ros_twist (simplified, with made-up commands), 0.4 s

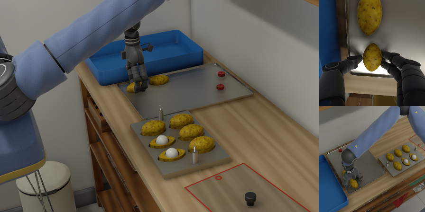R 648 153 26, 0 0 -100, -10 -99 0, 51, tips 0 -37 177, 15 36 178, -15 36 178. Base. Camera -161 -1623 958, 40 79 -47, 87 -48 -6

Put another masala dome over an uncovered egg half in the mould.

twist: {linear: {x: 0.002, y: 0.000, z: 0.020}, angular: {x: 0.00, y: 0.00, z: 0.00}}
gripper: {position: 0.032}
thumb: {thumb_x: 0.000, thumb_y: 0.010, thumb_z: -0.004}
index: {index_x: 0.000, index_y: -0.004, index_z: 0.000}
middle: {middle_x: 0.000, middle_y: -0.006, middle_z: -0.002}
cmd_vel: {linear: {x: 0.000, y: 0.000}, angular: {z: 0.000}}
